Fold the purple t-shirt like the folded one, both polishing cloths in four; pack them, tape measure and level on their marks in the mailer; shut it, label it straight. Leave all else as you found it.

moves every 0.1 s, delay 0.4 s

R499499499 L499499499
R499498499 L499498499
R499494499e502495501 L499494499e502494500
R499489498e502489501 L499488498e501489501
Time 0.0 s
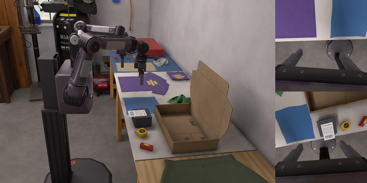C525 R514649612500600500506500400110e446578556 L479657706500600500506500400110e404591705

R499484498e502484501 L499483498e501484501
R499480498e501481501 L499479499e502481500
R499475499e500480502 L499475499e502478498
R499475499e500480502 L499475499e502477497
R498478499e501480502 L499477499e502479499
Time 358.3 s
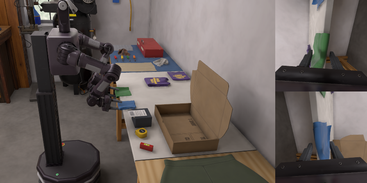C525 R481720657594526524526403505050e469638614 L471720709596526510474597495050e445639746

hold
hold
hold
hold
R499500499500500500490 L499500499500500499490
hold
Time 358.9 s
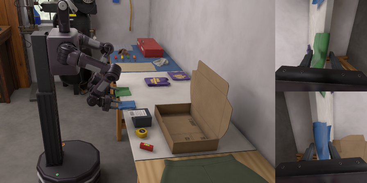C525 R481720657594526524526403505040e469637614 L471720709596526510474597495040e445639746

hold
R499499500500500500490 L499499500500500500490
hold
hold
R500499500500500499490 L499499500500500500490
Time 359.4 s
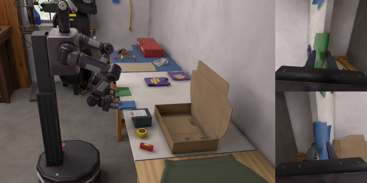C525 R481720656594526524526404505030e469637614 L471720709596525510475597495030e445640746

hold
hold
R498500500500500500494 L499500500500500500495
R498500500500500500494 L499500500500500500495
R499499500500500500495
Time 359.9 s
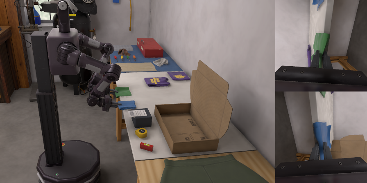C525 R481720656594526524525403505012e469638614 L471720709596526510475597495010e445639746

R500499500500500500495 L499499499
R499499500500500500495
L499500500500500500490
hold
hold
hold
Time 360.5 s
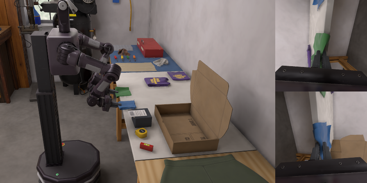C525 R481720657594526524525403505009e469638614 L471720709596526510475597495005e445639746

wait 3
R500497500500500504500 L500497500500500504500
R501493500499500507500 L501493500499500507500
R502488500498500508500 L502488500498500508500
R503484501498500508500 L503484500498500508500
R504481501498500508500 L504481501498500508500
R505481501498500508500 L504480501498500508500
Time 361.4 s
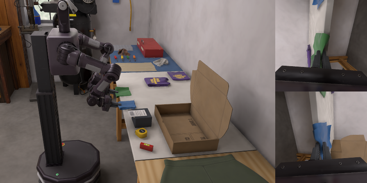C525 R481719657593530524529405505008e470634613 L471719709595529510471596495004e445636747

R506482502498500511500 L506482501498500511500
R508482503497500514500 L508483501497500514500
R510482502496500515500 L510482503496500515500
R511482501496501515500 L511482504497500516500e504412466
R512481501496501515500e486435498 L512481504498499517500e486428493
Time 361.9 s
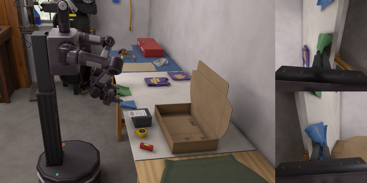C525 R483710657586545523545411508008e473618608 L474710709589545509456589492004e447621753

R511481503496500516500e487455471 L511480502497500516500e475453523
R510480505496499516500e489472458 L511479501496500516500e471472536
R510479504497499516500e490485458 L511479501496500516500e473484535
R509478503497500515500e492495461 L509478502496500515500e475494533
R508476502497500514500e494503466 L508476502497500514500e479501530
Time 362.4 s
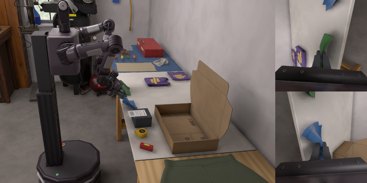C525 R490701658570569519568428512008e469585608 L481701711572569507432572488004e444585749

R507475501497500513500e496506473 L507475502497500513500e483506524
R508473501497500513500e497506481 L507473502497500513500e488508518
R507473501497500513490e497500491 L507473502497500513500e493505510
R506473501497501513500 L506474502497500514500e497498502
R504476501497501513500 L504476501497500514500
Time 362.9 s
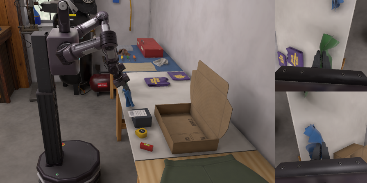C525 R496688659547587516586451516003e463582588 L487688711550587502414549485004e432581767

R503479501497500513500 L502479500497500513500
R501485500497500513500 L500485500498500513500
R499490500497500513500 L499490500498500512500
R498495500498500508500 L499495499498500508500
hold
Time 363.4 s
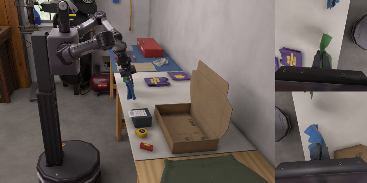C525 R500674660524596512595475517003e462579587 L490674712526597497405525483004e430580768

hold
hold
hold
hold
R500500499
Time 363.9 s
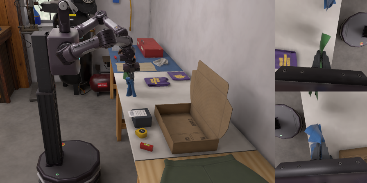C525 R500671660509599509598490517003e462578590 L491671712511599495402510483004e432579766

hold
hold
hold
hold
hold
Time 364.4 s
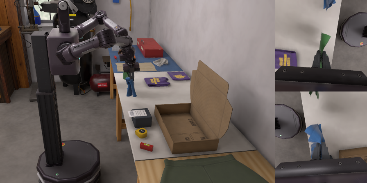C525 R500671660509599509598489517003e462578590 L491670712511599495402510483004e432579766

hold
hold
hold
hold
hold
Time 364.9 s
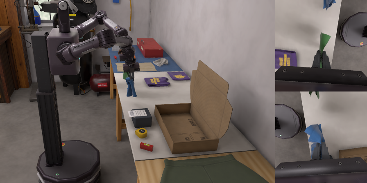C525 R500671660509599509598489517003e462578590 L490670712512599495402510483004e432579766

hold
hold
hold
hold
hold
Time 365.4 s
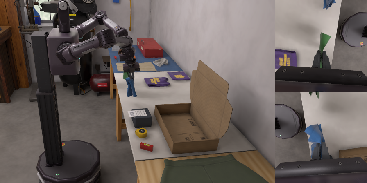C525 R500671660509599509598489517003e462578590 L491670712512599495402510483004e432579766

hold
hold
hold
hold
hold
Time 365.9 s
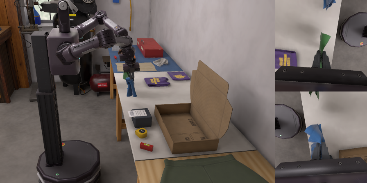C525 R500671660509599509598489517003e462578590 L491670712512599495402510483004e432579766

hold
hold
hold
B502498500
B509495498
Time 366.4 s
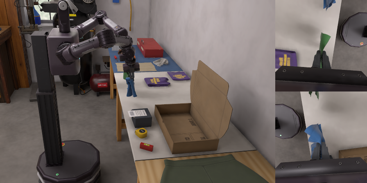C525 R500671660509599509598489517003e462578590 L491670712512599495402510483004e432579766

B518490497
B526485495
B533481494
B538478493
B542477493
B543476492
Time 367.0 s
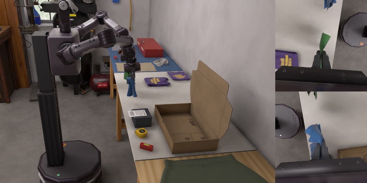C525 R505670658510599509598489517003e469579586 L496670710512599495402511483004e440579762

B542476492
B540476493
B537478494
B532482494
B525486495
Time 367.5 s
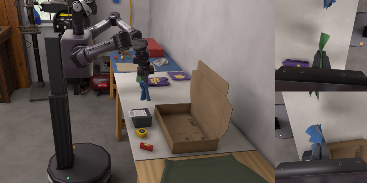C525 R530671644509599508598489514003e491578574 L522671697511599495402510486004e467579751

B517490497
B508495499
B503496499
B504489497
B509478495
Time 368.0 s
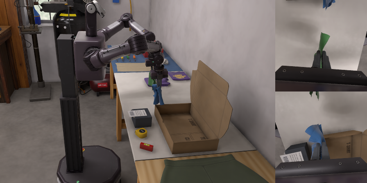C525 R549671633509599509599490512003e507578565 L542671686511599495401510488004e486579743

B513466492
B517456490
R502501494501500501500 B520449488
B522444487
R497498501 B523442486
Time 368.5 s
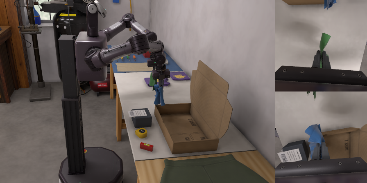C525 R551670627510599507599489511003e511578555 L545670680512599493401511489004e493579733

B523442487
B521443487
B520446488
B518453489
B515461491
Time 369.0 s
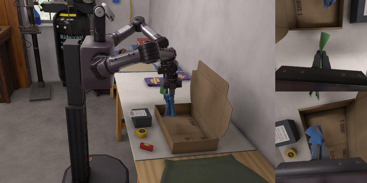C525 R566671590510599508599490506003e522578522 L563670644511599494401510494004e512579700

B511471493
B508481495
hold
hold
hold
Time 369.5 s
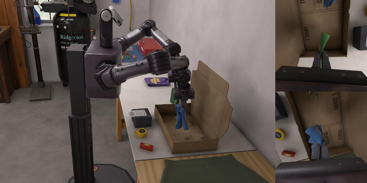C525 R577671558510599508599490502003e528578495 L576670612510599494401510498004e526579674

hold
hold
hold
hold
hold
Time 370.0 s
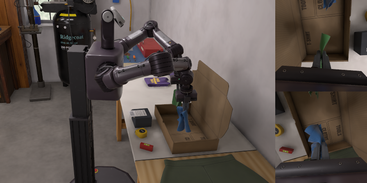C525 R577670557510599507599490501003e529578493 L577670610511599493401511499004e527579672

hold
hold
R503500499501498495500
R509502498501496490500
R513503497501495489500
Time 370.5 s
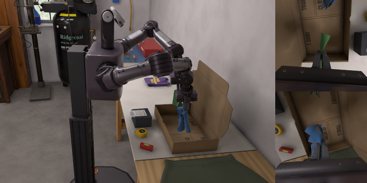C525 R578671555510599507599490501003e529578493 L577671609510599493401510499004e528579671

R517504497502494489500
R520507498502494488500
R521508498502495488500
R520508499502495488500
R518510501502495488500
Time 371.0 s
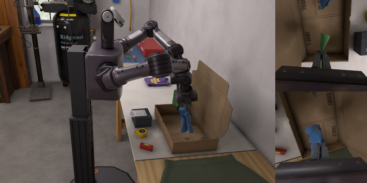C525 R583672555523597509597476507003e528580489 L577670609511599493401510499004e528579671

R516515503502497488500
R515519504502499488500e507522497
R514525503503500488500
R514527503503500488500
R511522503503500488500e505524497
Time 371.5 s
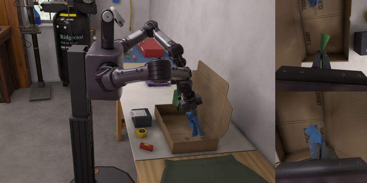C525 R594677554543589515588455515003e528586486 L577670609511599493401510499004e528579671

R507515502503500488500e502526493
R502507501e500518494
hold
R499498500500500499500
R499500500
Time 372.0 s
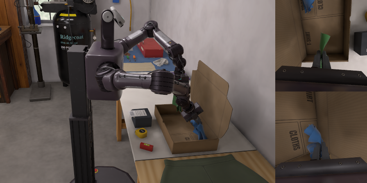C525 R602690555561577518576436514003e531599483 L577670609511599493401510499004e528579671

hold
hold
hold
hold
hold
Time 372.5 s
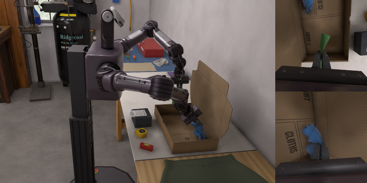C525 R602692555565574519573433513003e530601482 L577670609511599493401510499004e528579671

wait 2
R496502500
R494506499
R490510498e499511496
R488513497e499517494
R486515497e499515495
R486515497
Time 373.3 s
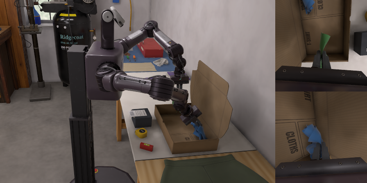C525 R601693555565574518573433513003e530601482 L577670609510599493401510499004e528579671

R487514497500500502500
R487514498499500505500
R487513498498500506500
R486513498498500506500
R486512497499500506500
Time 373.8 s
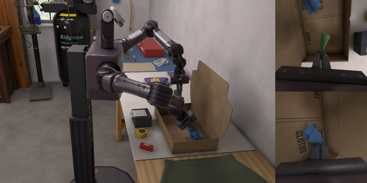C525 R594701554564575519574434513003e529608479 L577670609511599493401510499004e528579671

R487510497499500506500
R486508497498500507500
R485507497498500509500
R485506497498500510500
R485505497497500510500
